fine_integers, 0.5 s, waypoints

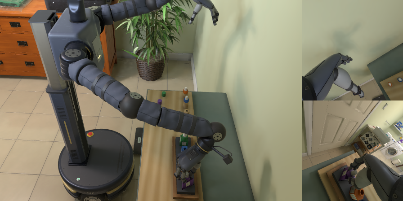R 538 -551 102, 0 -1 -100, -89 -46 0, 19, tips 11 29 124, 24 61 125, 6 65 126, -10 43 56, -22 41 51. L 625 76 451, 0 0 -100, -100 0 0, 96, tips 15 12 123, 21 -106 124, 4 -106 125, -13 -107 122, -28 -104 102. Base. Camera 399 -1105 985, -1 75 -66, 100 3 2
53812,-55134,10221,26826,-16233,21,1939,1112,2860,12353,2441,6100,12535,630,6499,12551,-1034,4257,5623,-2152,4149,5134,62476,7566,45064,-22219,22205,7,9600,1511,1199,12309,2107,-10566,12423,400,-10620,12530,-1251,-10688,12155,-2812,-10439,10221,0,0,0

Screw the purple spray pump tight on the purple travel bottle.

53854,-55103,10208,26767,-16403,7,3462,1336,2219,12405,2412,7249,12531,653,7099,12568,-1035,4107,5923,-2152,4049,5384,62506,7598,45036,-22221,22209,5,9600,1512,1198,12309,2107,-10566,12423,400,-10621,12530,-1251,-10688,12155,-2812,-10439,10221,8,0,1
